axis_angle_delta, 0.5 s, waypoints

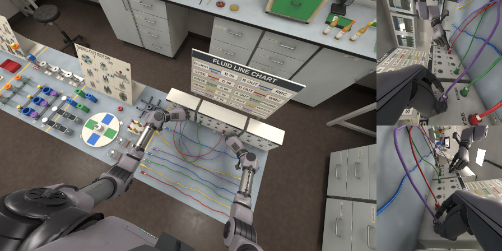R 556 -119 57, 74 5 -67, 15 96 23, 0, tips 12 36 124, 21 57 125, 5 45 63, -12 43 56, -28 40 51. L 558 206 127, 74 -3 -67, -16 96 -22, 11, tips 15 -28 124, 22 -64 126, 5 -44 74, -11 -40 66, -27 -38 59. Base. Camera 211 23 924, 33 15 -93, 42 -91 0

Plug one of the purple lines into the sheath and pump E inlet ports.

right position: 0.8 0.1 0.2; rotation: 0.01 -1.00 0.04 0.3; gripper: 0.0; thumb: 0.7 2.9 -1.3; index: -0.2 -2.6 -1.4; middle: 0.0 0.0 0.0; ring: 0.0 0.0 0.0; little: 0.0 0.0 0.0
left position: 0.1 0.0 0.1; gripper: 1.0; thumb: 0.0 0.0 0.0; index: 0.0 0.0 0.0; middle: 0.0 0.0 0.0; ring: 0.0 0.0 0.0; little: 0.0 0.0 0.0
base: 0.0 0.0 0.0
